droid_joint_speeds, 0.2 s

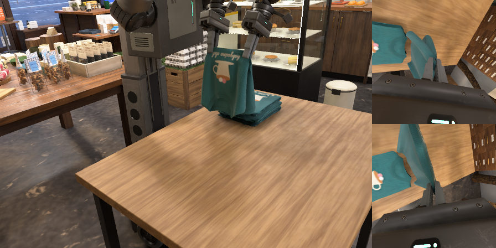R joints 139 2 -117 136 -69 30 41, 365 -192 275, 10 -48 -87, -25 -86 44, 8. L joints 113 -18 -106 60 -50 41 -4, 505 -218 275, -15 -43 -89, -13 -88 45, 7. Torso joints 719. Camera 851 -1126 509, -49 75 -44, 85 52 -6

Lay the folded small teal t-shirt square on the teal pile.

[-0.13, -0.08, -0.13, 0.03, 0.06, -0.14, 0.11, 0.93, -0.12, -0.02, -0.01, 0.02, 0.06, -0.13, 0.00, 0.93, 0.007]
